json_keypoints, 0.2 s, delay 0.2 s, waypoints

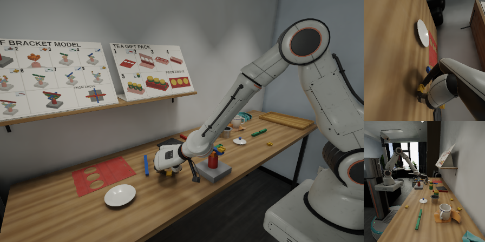R 603 292 22, 49 -34 -80, 57 82 0, 9, tips 21 43 176, 22 85 178, 9 62 102, -14 57 91, -30 55 81. Base. Camera -29 634 536, 78 -52 -34, -56 -83 -1
{"arm": {"points": [543.9, 333.0, 117.9, 594.4, 280.3, 21.5, 611.0, 304.2, 21.5], "thumb": [21.3, 43.1, 176.4], "index": [22.1, 85.2, 178.2], "middle": [9.0, 61.5, 101.8], "ring": [-13.7, 56.9, 90.6], "little": [-30.0, 55.5, 81.4]}, "base": [0.0, 0.0, 0.000]}

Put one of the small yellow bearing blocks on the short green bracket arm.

{"arm": {"points": [543.9, 332.7, 131.8, 597.0, 283.8, 35.4, 608.4, 300.2, 35.4], "thumb": [22.3, 57.1, 173.4], "index": [24.1, 72.3, 174.2], "middle": [9.0, 61.5, 96.8], "ring": [-13.7, 56.9, 86.6], "little": [-29.0, 56.5, 77.4]}, "base": [0.0, 0.2, 0.000]}
